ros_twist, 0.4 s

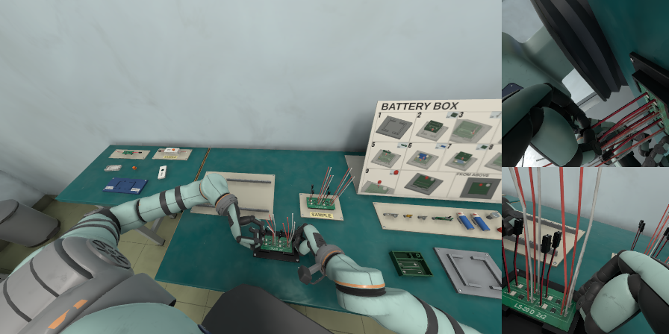R 342 53 25, -9 54 -83, 96 28 8, 0, tips 18 37 68, 14 42 105, 5 37 63. L 297 114 91, 29 -93 -21, 94 32 -10, 0, tips 14 -30 91, 15 -47 92, 6 -37 59. Base. Head 29 39. Camera 163 42 531, 55 37 -75, 47 -88 -9

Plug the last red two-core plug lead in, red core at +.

right_twist: {linear: {x: 0.000, y: 0.000, z: 0.000}, angular: {x: 0.00, y: 0.00, z: 0.00}}
right_gripper: {position: 0.000}
right_thumb: {thumb_x: 0.000, thumb_y: 0.000, thumb_z: 0.000}
right_index: {index_x: 0.000, index_y: 0.000, index_z: 0.000}
right_middle: {middle_x: 0.000, middle_y: 0.000, middle_z: 0.000}
left_twist: {linear: {x: 0.000, y: 0.001, z: -0.001}, angular: {x: 0.00, y: 0.00, z: 0.00}}
left_gripper: {position: 0.003}
left_thumb: {thumb_x: -0.001, thumb_y: 0.010, thumb_z: 0.001}
left_index: {index_x: -0.001, index_y: -0.011, index_z: 0.002}
left_middle: {middle_x: 0.000, middle_y: 0.000, middle_z: 0.000}
cmd_vel: {linear: {x: 0.000, y: 0.000}, angular: {z: 0.000}}
head: {pan: 0.00, tilt: 0.00}
